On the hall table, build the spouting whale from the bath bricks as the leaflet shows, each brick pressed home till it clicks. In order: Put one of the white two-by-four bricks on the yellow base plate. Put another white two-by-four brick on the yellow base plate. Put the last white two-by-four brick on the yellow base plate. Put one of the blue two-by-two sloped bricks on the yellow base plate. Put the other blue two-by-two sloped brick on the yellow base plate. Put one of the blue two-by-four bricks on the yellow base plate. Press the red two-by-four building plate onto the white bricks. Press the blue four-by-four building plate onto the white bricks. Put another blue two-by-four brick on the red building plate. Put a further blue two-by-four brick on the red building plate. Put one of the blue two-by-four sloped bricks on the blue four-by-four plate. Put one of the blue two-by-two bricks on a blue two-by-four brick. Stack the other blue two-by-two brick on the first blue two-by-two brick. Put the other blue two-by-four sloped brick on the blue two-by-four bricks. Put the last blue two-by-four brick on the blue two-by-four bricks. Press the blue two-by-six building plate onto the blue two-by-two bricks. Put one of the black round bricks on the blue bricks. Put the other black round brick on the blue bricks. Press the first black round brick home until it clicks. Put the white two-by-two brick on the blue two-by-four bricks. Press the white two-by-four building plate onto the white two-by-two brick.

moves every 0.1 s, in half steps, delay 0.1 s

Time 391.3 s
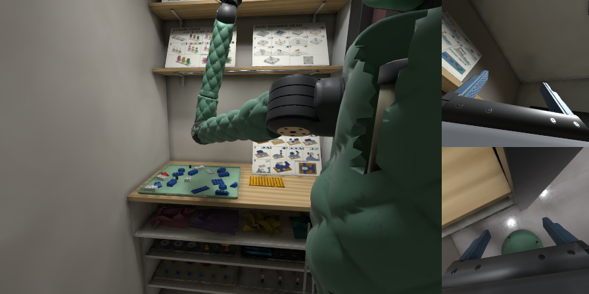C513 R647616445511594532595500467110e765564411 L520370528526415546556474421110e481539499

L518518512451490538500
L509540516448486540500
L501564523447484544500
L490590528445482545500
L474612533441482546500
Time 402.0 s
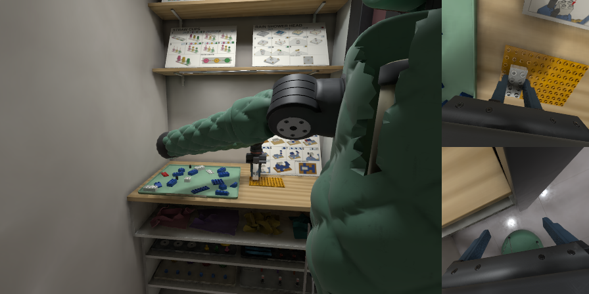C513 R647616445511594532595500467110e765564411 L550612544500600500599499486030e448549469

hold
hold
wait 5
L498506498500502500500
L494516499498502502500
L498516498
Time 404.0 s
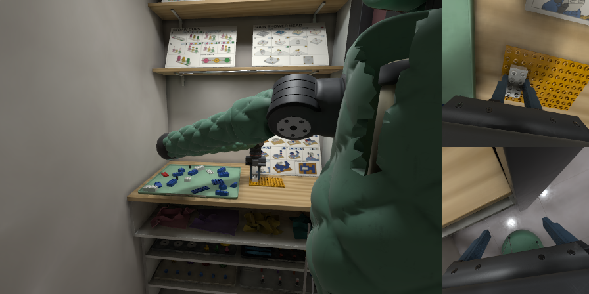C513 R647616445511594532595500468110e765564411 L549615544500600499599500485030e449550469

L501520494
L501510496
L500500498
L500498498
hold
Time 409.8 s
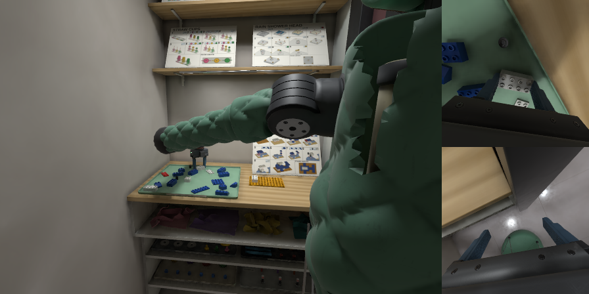C513 R647616445511594532595500467110e765564411 L466616594500600500581500559062e446543469

hold
L503478497
L505450495
L515440489500498500500
L529456480500494500500
L550476468500488500500e498496500
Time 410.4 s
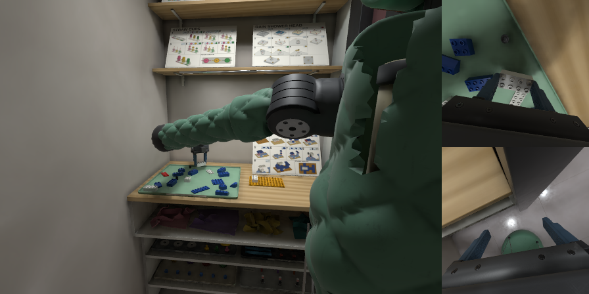C513 R647616445511594532595500467110e765564411 L468608593500600500580500560062e445540468

L568490460500482500500
L585494451500478500500
L597496442500474500500
L607496436500472498500
L607496436498472498500
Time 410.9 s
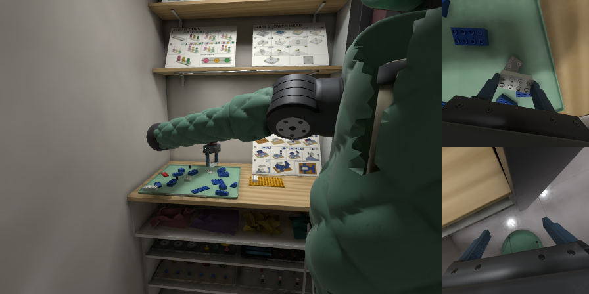C513 R647616445511594532595500467110e765564411 L490606581499600501567500574062e441539464

L608496436498472500500e510512508
L611496435500472500500e514516511
L608494436500472498500
L608496436498472498500
L608496438498472500500
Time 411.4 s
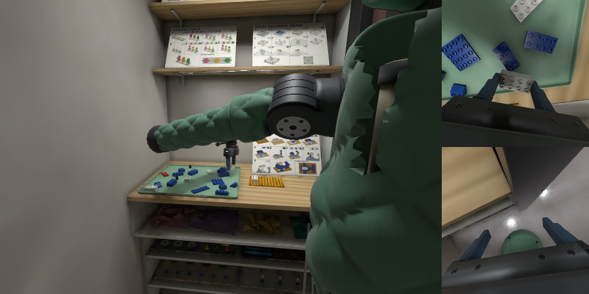C513 R647616445511594532595500467110e765564411 L519606564500600501545499589062e441541463

L606496438500472500500
L602496439500474500500
L593496443500476500500e535532526
L578498452500482500500
L566496461500486498500
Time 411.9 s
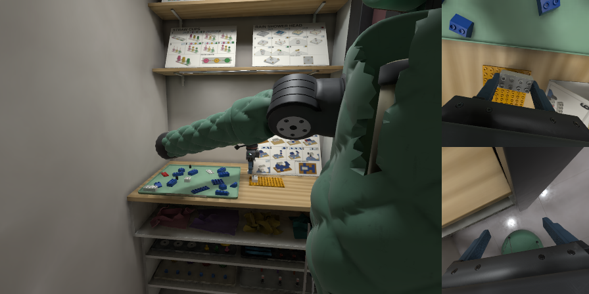C513 R647616445511594532595500468110e765564411 L546606549499600501522499597062e448549468

L554496467498488498500
L536496477498492500500
L524500483
L514504491
L507504495
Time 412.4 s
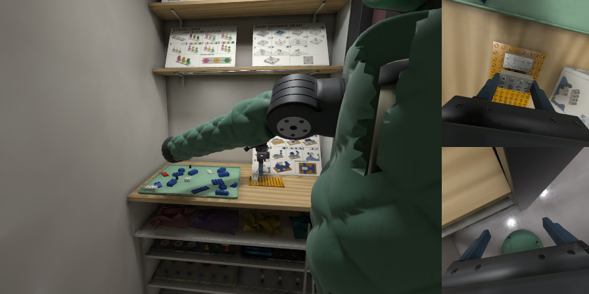C513 R647616445511594532595500468110e765564411 L557606543500600500515500599062e453554471

hold
L501498496
hold
hold
L500516498502498500500
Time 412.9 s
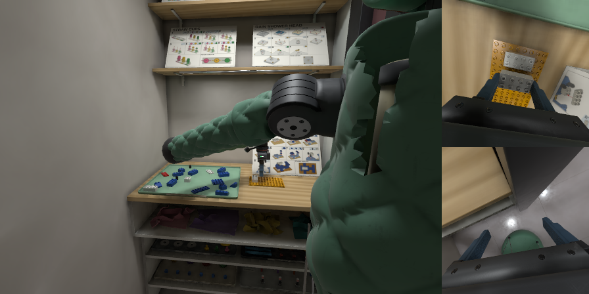C513 R647616445511594532595500467110e765564411 L558607543500600500515500599062e453555471

L501534496502498498500
L497532495
L494518499
L496510501
L500506500
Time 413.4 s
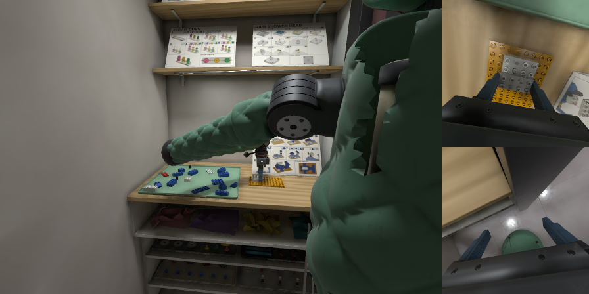C513 R647616445511594532595500467110e765564411 L557614543501600501514499599062e453556470

L501502496
L502498492
L501498496
L502500502
L500510498
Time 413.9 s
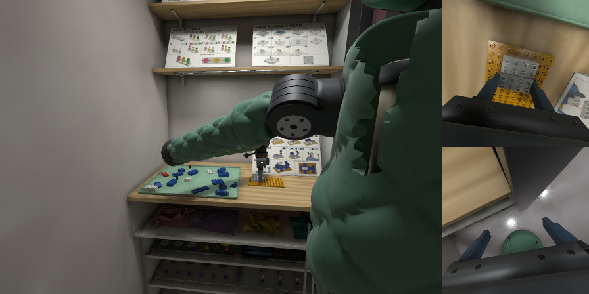C513 R647616445511594532595500467110e765564411 L557615543501600501514499599062e453557470

L502522492
L500526490
hold
L501510494
L501500496
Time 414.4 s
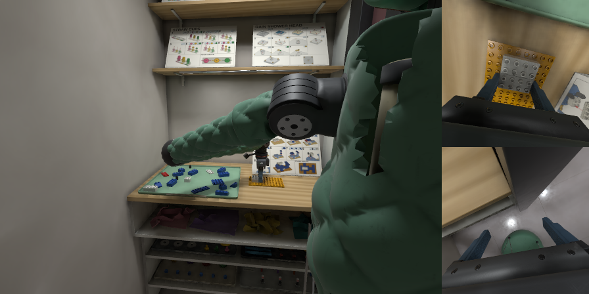C513 R647616445511594532595500467110e765564411 L557616543501600502514498599062e453557469

L501498496
hold
L501498496
hold
L501500496
L501508494498500500500
L500518492
